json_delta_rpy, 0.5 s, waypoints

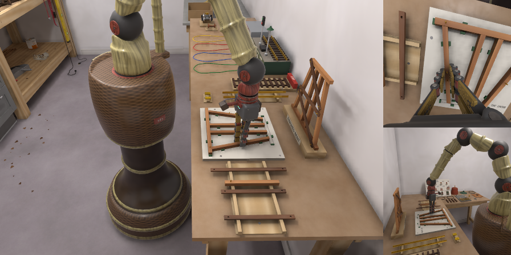R 576 102 36, 0 1 -100, -89 46 0, 12. Camera 1008 -526 690, -58 52 -63, 67 74 -1

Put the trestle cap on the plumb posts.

{"arm": {"position": {"x": 0.2, "y": -0.2, "z": 6.2}, "grip": 0.20}}
